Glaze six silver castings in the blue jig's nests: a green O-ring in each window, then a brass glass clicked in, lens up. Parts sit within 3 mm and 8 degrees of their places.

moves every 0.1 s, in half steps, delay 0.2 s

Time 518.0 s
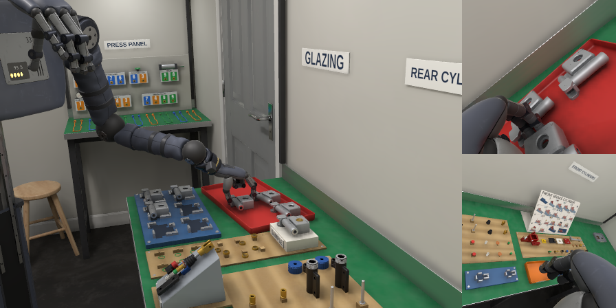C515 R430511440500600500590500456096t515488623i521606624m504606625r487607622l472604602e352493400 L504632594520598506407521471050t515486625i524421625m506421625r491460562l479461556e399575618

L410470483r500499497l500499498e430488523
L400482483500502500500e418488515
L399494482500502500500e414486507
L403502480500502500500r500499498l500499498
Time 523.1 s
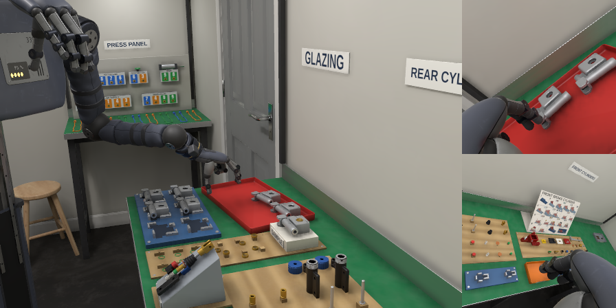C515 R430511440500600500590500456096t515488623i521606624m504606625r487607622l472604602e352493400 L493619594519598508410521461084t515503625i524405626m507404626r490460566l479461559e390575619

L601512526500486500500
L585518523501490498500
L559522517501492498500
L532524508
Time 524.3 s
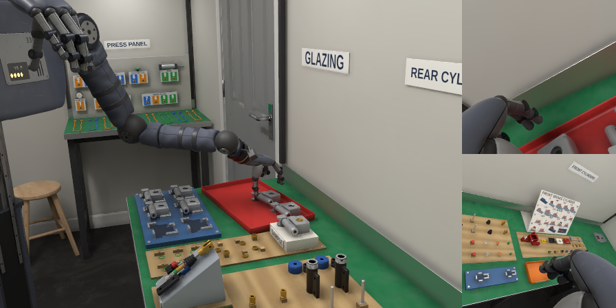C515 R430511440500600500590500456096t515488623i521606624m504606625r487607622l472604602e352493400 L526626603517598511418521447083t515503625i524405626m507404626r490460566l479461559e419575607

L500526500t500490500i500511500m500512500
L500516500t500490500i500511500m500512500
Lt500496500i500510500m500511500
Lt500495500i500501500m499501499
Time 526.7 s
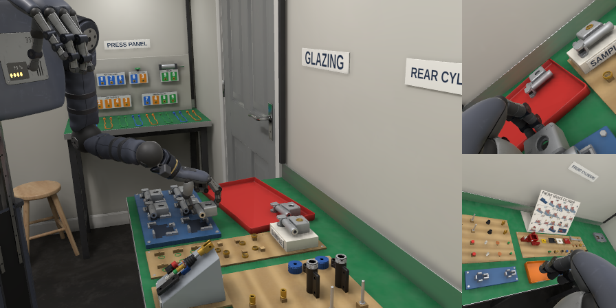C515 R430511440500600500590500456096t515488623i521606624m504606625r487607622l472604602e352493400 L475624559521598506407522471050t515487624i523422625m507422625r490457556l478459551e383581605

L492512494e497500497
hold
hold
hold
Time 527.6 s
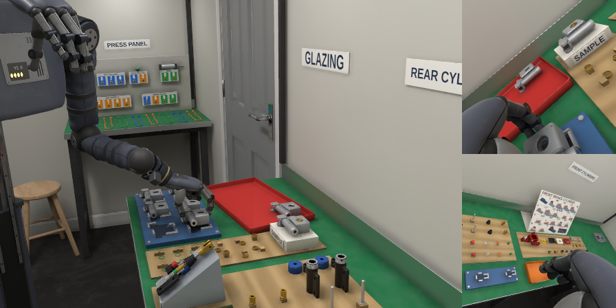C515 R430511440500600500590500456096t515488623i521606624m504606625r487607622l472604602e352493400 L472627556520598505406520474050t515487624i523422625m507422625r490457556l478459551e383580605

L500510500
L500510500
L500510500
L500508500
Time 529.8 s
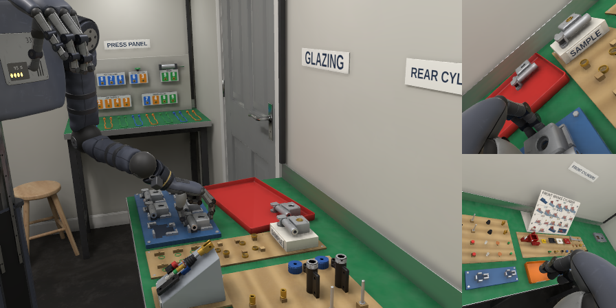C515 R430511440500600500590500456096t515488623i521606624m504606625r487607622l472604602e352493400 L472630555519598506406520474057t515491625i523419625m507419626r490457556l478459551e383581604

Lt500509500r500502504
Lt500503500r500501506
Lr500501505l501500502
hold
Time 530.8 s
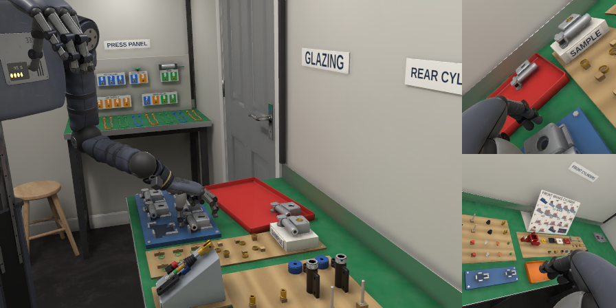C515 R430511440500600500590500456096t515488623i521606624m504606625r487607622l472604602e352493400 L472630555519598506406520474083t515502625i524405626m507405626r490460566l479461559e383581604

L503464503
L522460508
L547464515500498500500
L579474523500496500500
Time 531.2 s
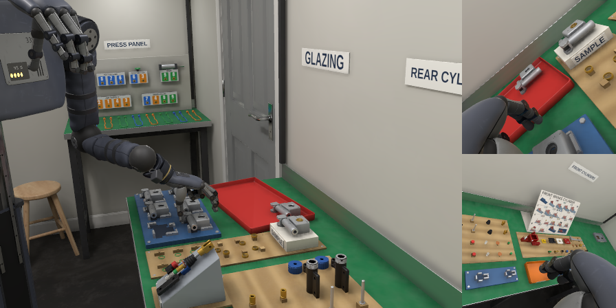C515 R430511440500600500590500456096t515488623i521606624m504606625r487607622l472604602e352493400 L473625556519598506406520474083t515502625i524405626m507405626r490460566l478461559e383581605

L602482530500496500500e578500497
L614488534500494500500e585496497
L616494535500494497500e584492492
L614496534500494497500
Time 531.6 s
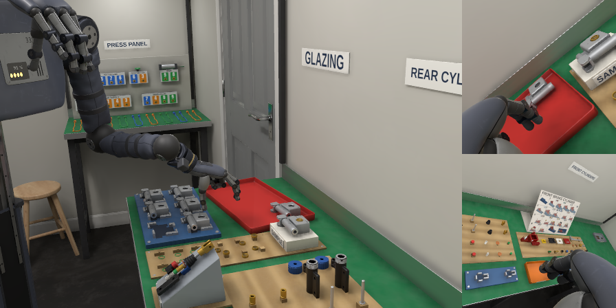C515 R430511440500600500590500456096t515488623i521606624m504606625r487607622l472604602e352493400 L488620560519598507406520472083t515502625i524405626m507405626r490460566l478461559e395581604

L613500536500494500500
L611504534498494499500
L610508533500494497500
L597516530501494498500
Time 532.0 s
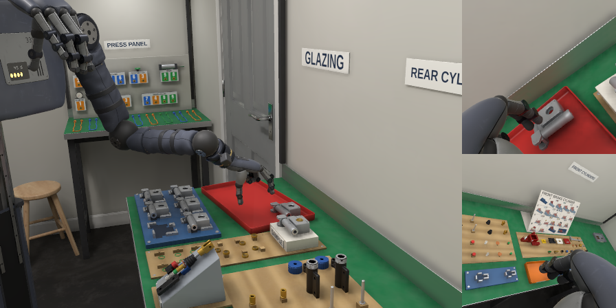C515 R430511440500600500590500456096t515488623i521606624m504606625r487607622l472604602e352493400 L517619569518598507408520467083t515502625i524405626m507405626r490460566l478461559e414579601

L578520525
L547524515500498497500
L522522508
L506514502
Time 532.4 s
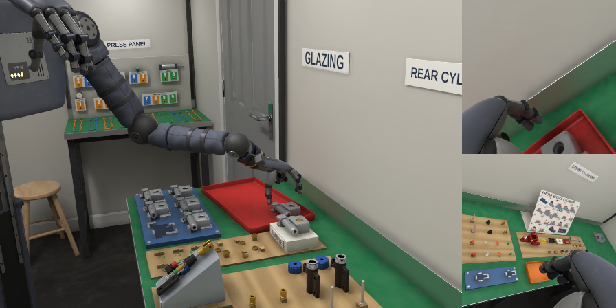C515 R430511440500600500590500456096t515488623i521606624m504606625r487607622l472604602e352493400 L537623575519598508409520463083t515502625i524405625m507405626r490460566l478461559e430573595

L500504500500500500500
hold
hold
L498518499t500497500i500505500m499505500
L498534499t500490500i500512500m499512500
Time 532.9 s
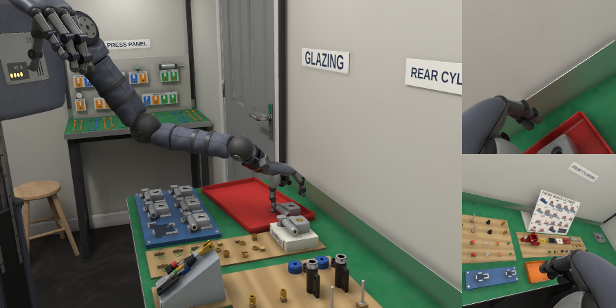C515 R430511440500600500590500456096t515488623i521606624m504606625r487607622l472604602e352493400 L538625576519598508410521463083t515502625i524405625m507405626r490460566l478461559e432572594

L497534500500498500500
L500526500t500491500i500511500m500512500
L500516500t500491500i500512500m500512500
L500506500t500491500i500511500m500511500
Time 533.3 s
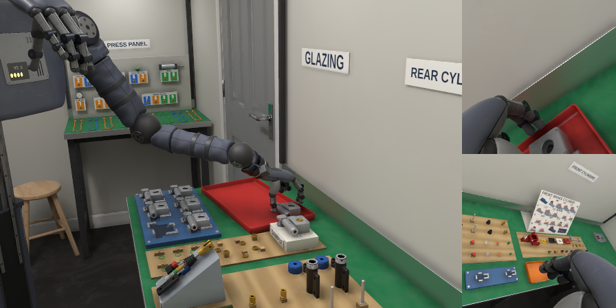C515 R430511440500600500590500456096t515488623i521606624m504606625r487607622l472604602e352493400 L538631576519598508410521462065t515494625i524415626m506414626r490460566l478461559e433572592

L499502502t500502500i500501500m500501500
Lt501491499i499503499m500504498r500500499
Lt502479497i499508498m500508497r500500497l501500498
Lt502471495i499513498m500513496
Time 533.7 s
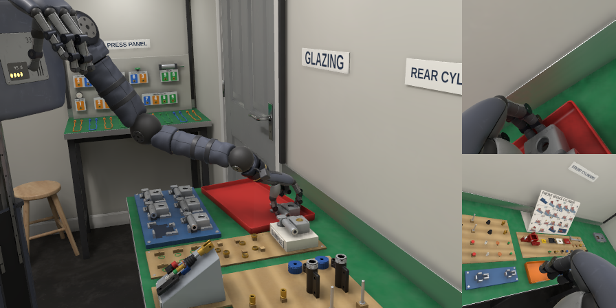C515 R430511440500600500590500456096t515488623i521606624m504606625r487607622l472604602e352493400 L538633576519598508410521462054t515491625i524422626m506422626r490460566l478461559e433572591

Li499513498r500500497l501499497
Lt502470494i499517497m500517496r500500497
L500496500r500500497l500500498
L496480499r500500497l500500498
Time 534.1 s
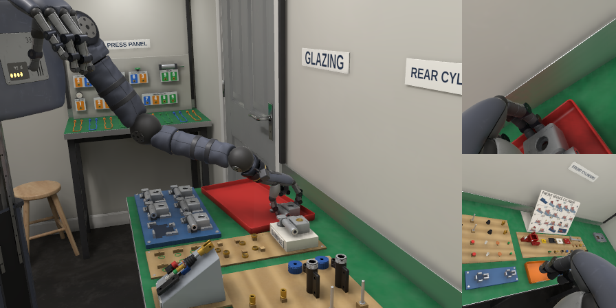C515 R430511440500600500590500456096t515488623i521606624m504606625r487607622l472604602e352493400 L538633576519598508410521462051t515488624i524423625m506423625r490460563l479460556e433572591

L484460494500502500500e484506523
L450452485i498515498m499515496r500499497l500499498e459516534
L414456476500504500500
L392466468500504500500
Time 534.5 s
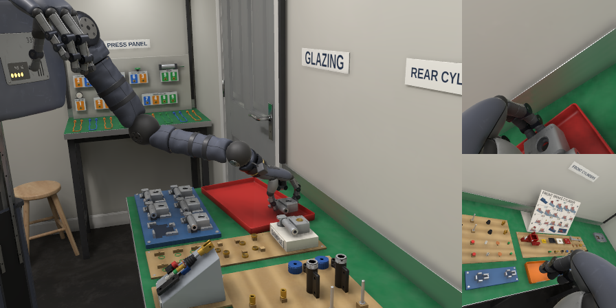C515 R430511440500600500590500456096t515488623i521606624m504606625r487607622l472604602e352493400 L535627575519598508410521463050t515489625i524424625m507424625r490460559l479460554e431573594

L384476465500504500500i499515497r499499498l500499498
L380486464500504500500
L380492464502506501500
L380496464500506503500r500498499e416510517
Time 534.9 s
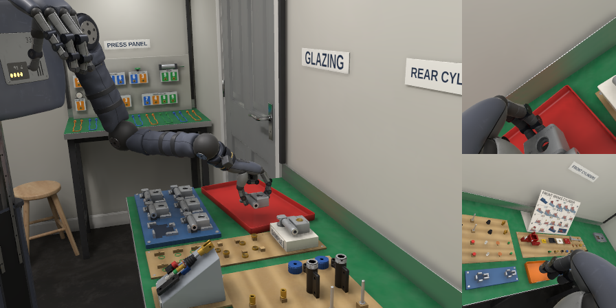C515 R430511440500600500590500456096t515488623i521606624m504606625r487607622l472604602e352493400 L511621568520598507409521465050t515489625i524424626m506424626r490459557l478459552e414579600

L380498466500504500500e418504515
L379502465500504500500
L380504464499506502500
L380506464e434490521
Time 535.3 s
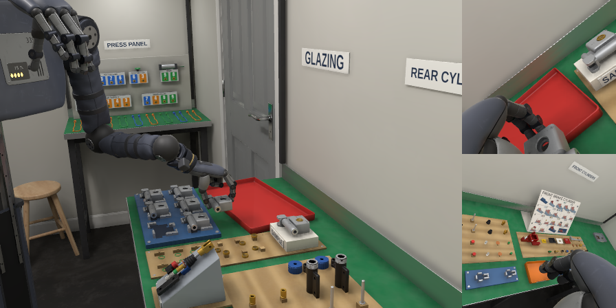C515 R430511440500600500590500456096t515488623i521606624m504606625r487607622l472604602e352493400 L485620560520598507407521469050t515489625i524424626m506424626r490457556l478458551e394581604

L384510465502504501500e447486527
L396516469502504501500e447486514
L412522475500504500500e458488510
L443524484e480492509
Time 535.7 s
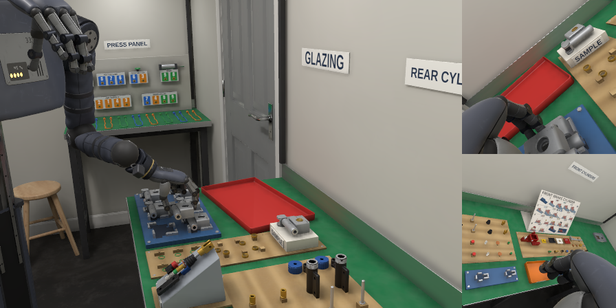C515 R430511440500600500590500456096t515488623i521606624m504606625r487607622l472604602e352493400 L459621552520598506406521473050t515489625i524424626m506424626r490457556l478458551e378579608

L472524493e492498504
L490516497
L498506499
hold
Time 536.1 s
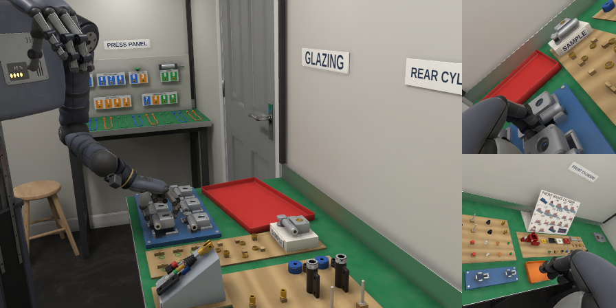C515 R430511440500600500590500456096t515488623i521606624m504606625r487607622l472604602e352493400 L448626549520598506406521474050t515489625i524424626m506424626r490457556l478458551e372577609

hold
hold
L504500498499500502500
L505504497
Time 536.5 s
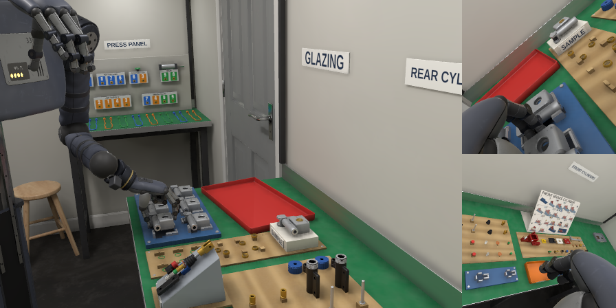C515 R430511440500600500590500456096t515488623i521606624m504606625r487607622l472604602e352493400 L448627549520598506406521474050t515489625i524424626m506424626r490457556l478458551e372577609

L504506498
L501508498498498499500
L500510500
L499510502500500500500
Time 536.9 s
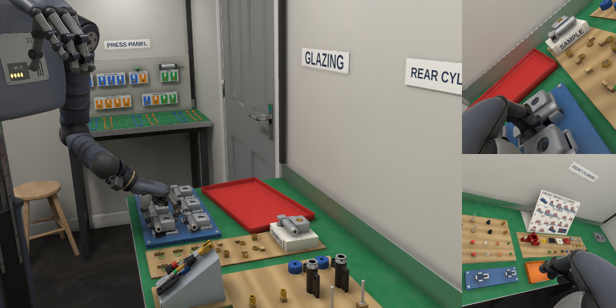C515 R430511440500600500590500456096t515488623i521606624m504606625r487607622l472604602e352493400 L449628549520598505406520473050t515489625i524424626m506424626r490457556l478458551e373578608

L500510500
L500508500
L500504500
hold
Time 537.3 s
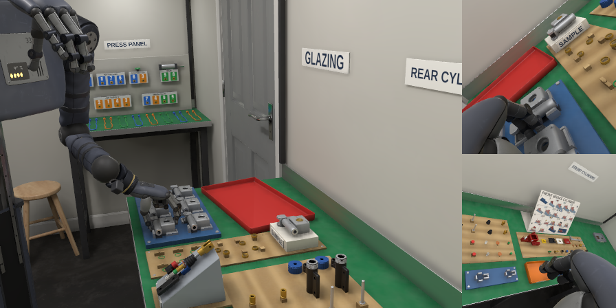C515 R430511440500600500590500456096t515488623i521606624m504606625r487607622l472604602e352493400 L449630549520598505406520473050t515489625i524424626m506424626r490457556l478458551e373578608

hold
Lt501484498i499507499m500508498
L500502500t500501500i500501500m500501500
Lt500501500i500499500m500499500
Lt500502500i500497500m500497500
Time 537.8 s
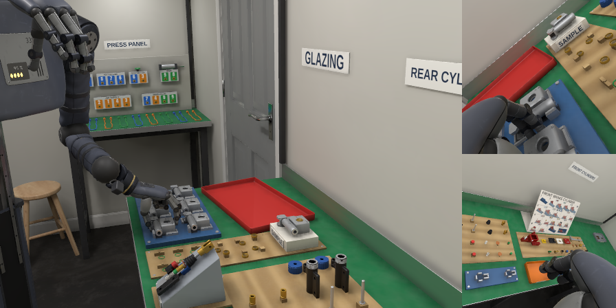C515 R430511440500600500590500456096t515488623i521606624m504606625r487607622l472604602e352493400 L449630549520598505406520473051t515490624i524424626m507424626r490457556l478458551e373578608

Lt500503500i500496500m500496500
Lt500506500i500490500m500490500r500501502l500501501
Lt500506500i500489500m500490500r500504504l501503503
Lt500502500r500501505l501502505
Li500497500r500501503l500501503
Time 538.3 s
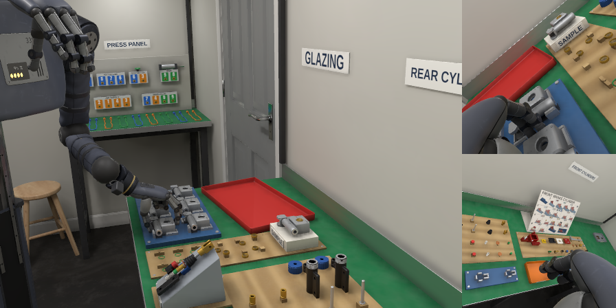C515 R430511440500600500590500456096t515488623i521606624m504606625r487607622l472604602e352493400 L448631549520598505406520473061t515494625i524418626m507418626r490457556l478459551e373578608

Lr500499505l500500502
Lt500499500l500500502
hold
Lr500500502l501500502
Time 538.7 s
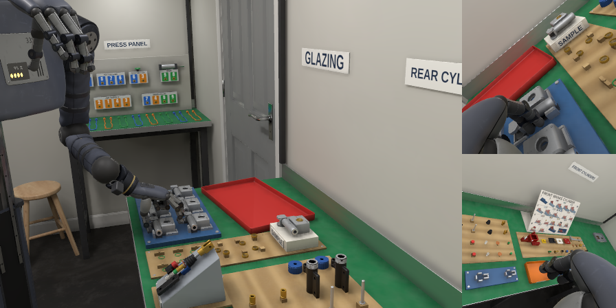C515 R430511440500600500590500456096t515488623i521606624m504606625r487607622l472604602e352493400 L449631549520598505406520473071t515497624i524410626m507411626r490459561l478461555e373578608

hold
Lr500501501l500500502
Lr500501501l500500502
L500488500
L500466500
L502450491e504500498
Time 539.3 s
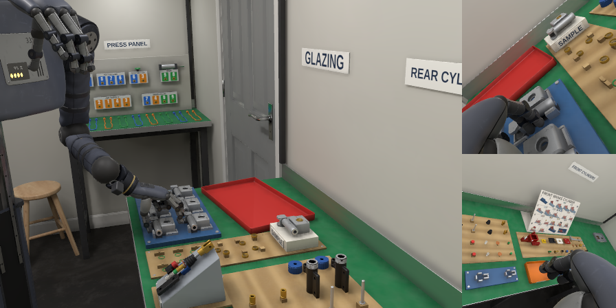C515 R430511440500600500590500456096t515488623i521606624m504606625r487607622l472604602e352493400 L449631549520598505406520473071t515496624i524410626m507411626r490459565l479461559e373578608

L508446478e529508493
L513454469e540512486
L513470469e536512481
L509486476e527508486
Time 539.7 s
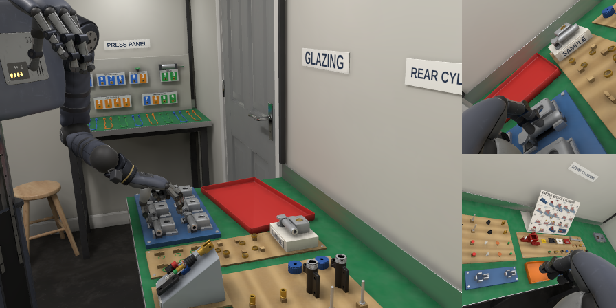C515 R430511440500600500590500456096t515488623i521606624m504606625r487607622l472604602e352493400 L449621546520598505406521473071t515496624i524410626m507411626r490460566l479461560e375578607

L503494490e515504494
hold
hold
hold
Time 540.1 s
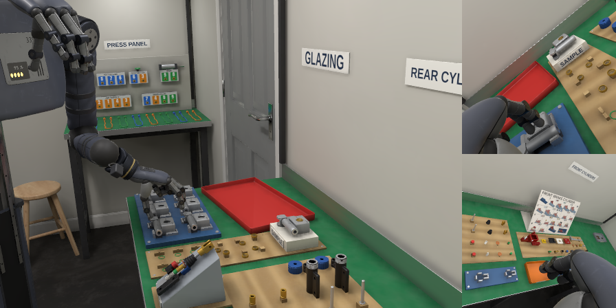C515 R430511440500600500590500456096t515488623i521606624m504606625r487607622l472604602e352493400 L451617541520598505406520473071t515496624i524410626m507411626r490460566l479461560e381580605

Li499499500m500501499
Lt500503500i497495500m499512497
Lt500509500i494490500m498535480
Lt500514499i493487498m499541462
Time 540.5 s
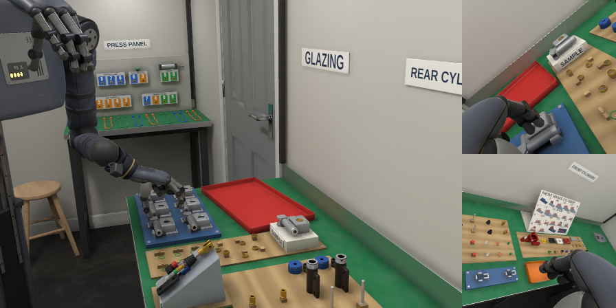C515 R430511440500600500590500456096t515488623i521606624m504606625r487607622l472604602e352493400 L451617542520598505406520473071t515496624i524410626m507412625r490460566l479461560e381580605

Lt500513498i494490497m501530458
hold
hold
Lt501501500i500499500m500501494
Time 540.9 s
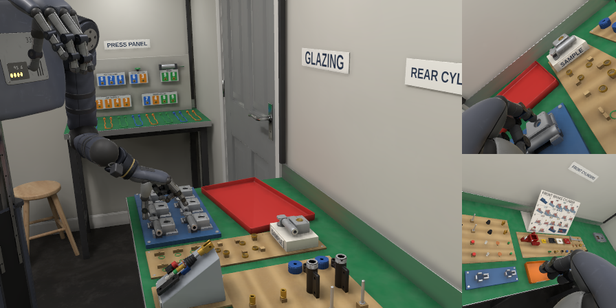C515 R430511440500600500590500456096t515488623i521606624m504606625r487607622l472604602e352493400 L451617542520598505406520473070t514511623i516396624m506455584r490460566l479461560e381580605

Lm500500496
hold
hold
hold
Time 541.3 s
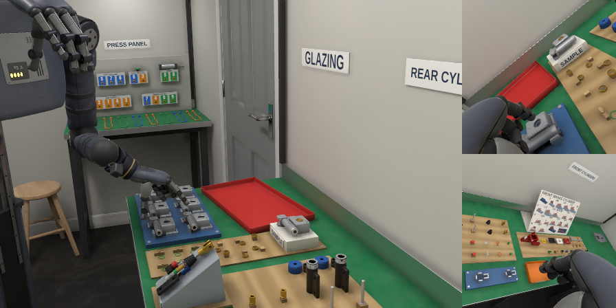C515 R430511440500600500590500456096t515488623i521606624m504606625r487607622l472604602e352493400 L451617542520598505406520473072t515513623i515394624m506457575r490460566l479461560e381580605

L515502481500504503500t500496501i500510502
L535504461499508504500t500488501i500518499e552512475
L556514438498514509500i500516497e583512465
L570524421497518513500t500488499i500513488e602508454
L575538414497522516500t500490494i501512484e603500447
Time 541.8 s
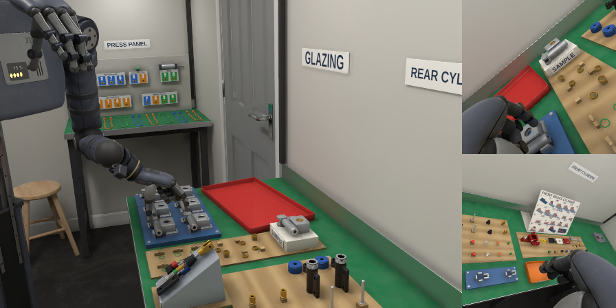C515 R429511440500600500590500456096t515488623i521606624m504606625r487607622l472604602e352493400 L456618536518598504404518477057t515505624i515409624m506457575r490460566l479461560e386582602

L573552420500522516500t500487487i501511488e588494446
L556560435500520513500t500489484i501510494e580488459
L538562454497516510500t501489488i501509499e560488471
L522554477498510506500t501488494i501505500
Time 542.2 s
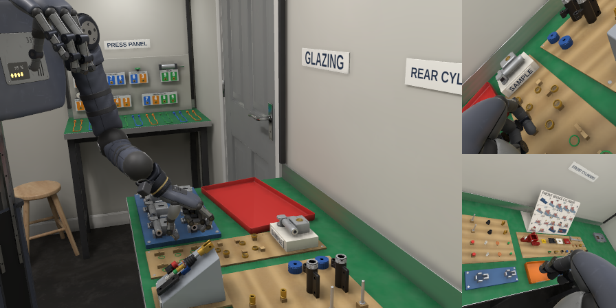C515 R430511440500600500590500456096t515488623i521606624m504606625r487607622l472604602e352493400 L472628517507600501401507492033t516489615i516424608m506457575r490460566l479461560e407582590

L508540491499506504500i500501500
L500522500t500498499i501505498m500500499r500500499l500500499
Lt500502500i500501500r499500500l501500500
Lt500501500r500500501
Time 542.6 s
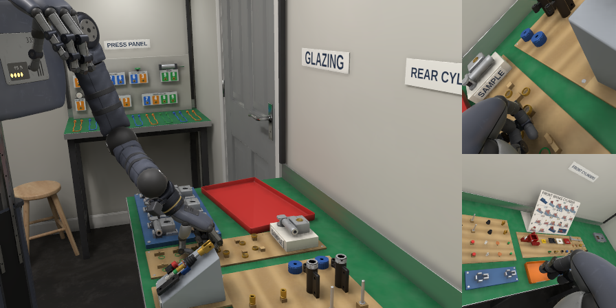C515 R430511440500600500590500456096t515488623i521606624m504606625r487607622l472604602e352493400 L476638513502600501400502499018t517476607i517431608m506457575r490460566l479461560e415580585

Li499500500r500500501
Lt500497499i500503499m500500497r500500497l500500498
L500506500t501495500i501505500m500500501r500500499l499500500
L500512500498500499500m500500501
L500510500t500496500i500504500r500500502l500500501
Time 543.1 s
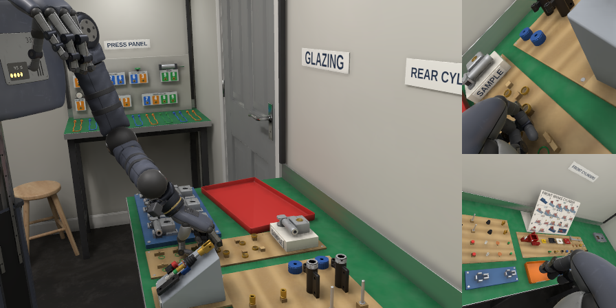C515 R430511440500600500590500456096t515488623i521606624m504606625r487607622l472604602e352493400 L476638513502600500400502499017t517477606i517433607m506457573r490460566l479461559e415580585

L500506500t500497500i500505500r500500501
Lt500497500i500505500
Lt500497500i500505500
Lt500496500i500505500
